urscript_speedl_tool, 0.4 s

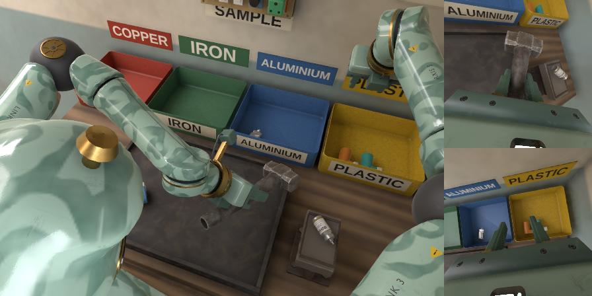R 317 458 568, 16 86 48, 96 -1 -30, 48. L 74 600 383, 64 72 26, 63 -30 -72, 30. Base. Camera 711, 0 76 65, 100 0 0

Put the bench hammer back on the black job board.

speedl(in_tool([0.000, 0.000, 0.000, 0.00, 0.00, 0.00]), a=5) # right
rq_move(143) # right
speedl(in_tool([-0.015, -0.017, 0.050, 0.59, 0.27, -0.23]), a=5) # left
rq_move(255) # left
set_base([0.000, 0.000, 0.000])
